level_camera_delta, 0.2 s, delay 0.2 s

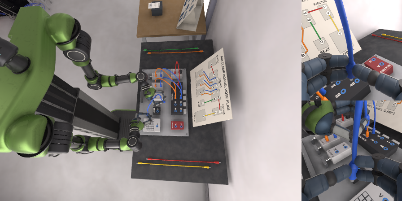R -135 1003 263, 53 42 73, 81 -1 -59, 4, tips 0 -9 128, 12 12 131, -12 13 132. L -19 998 342, 84 16 -52, -55 36 -75, 4, tips 0 9 127, 12 -12 131, -12 -12 132. Base. Camera 2014, -11 94 33, 99 11 0

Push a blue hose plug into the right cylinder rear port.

R629486530509494491496t500508496i500492496m500491494 L447543552493459503496t500493496i500508496m500510494 B500500500
